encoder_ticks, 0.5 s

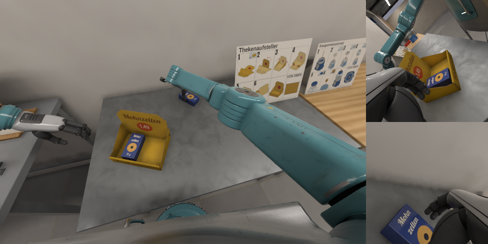R joints 82 -6 -77 33 25 -80 90, 698 -110 37, 7 -7 -99, 71 -70 10, 74, tips 15 2 124, 21 92 125, 4 92 125. L joints 93 84 -91 103 131 -65 -77, 418 341 123, 4 -13 -99, -12 98 -14, 65, tips 15 -7 125, 21 -87 126, 4 -87 126. Torso joints 253. Base. Camera 164 -9 499, 60 -7 -80, -12 -99 0
2982,1982,1172,2423,2331,1138,3067,74,15,2,124,21,92,125,4,92,125,3105,2999,1007,3219,3537,1312,1174,65,15,-7,125,21,-87,126,4,-87,126,253,0,0,2048

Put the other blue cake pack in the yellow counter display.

2981,1969,1136,2387,2357,1169,3077,65,15,10,124,21,87,125,4,87,125,3105,3000,1007,3221,3537,1312,1176,65,15,-7,125,21,-87,126,4,-87,126,253,0,0,2048
